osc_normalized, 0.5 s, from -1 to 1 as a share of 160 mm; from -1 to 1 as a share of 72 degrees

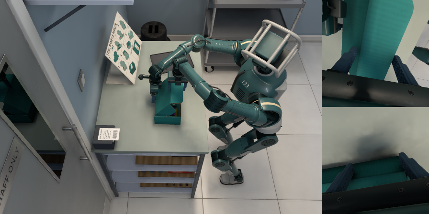R 610 -61 65, 8 0 -100, 1 -100 0, 96. L 472 5 208, 5 0 -100, -100 0 -5, 76. Base. Camera 517 1005 1438, 3 -58 -82, -100 -3 -1

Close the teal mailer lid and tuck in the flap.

[-0.028, -0.003, -0.001, 0.000, 0.000, 0.000, -0.74, -0.034, 0.000, -0.209, -0.002, -0.072, -0.005, -0.37, 0.000, 0.000, 0.000]
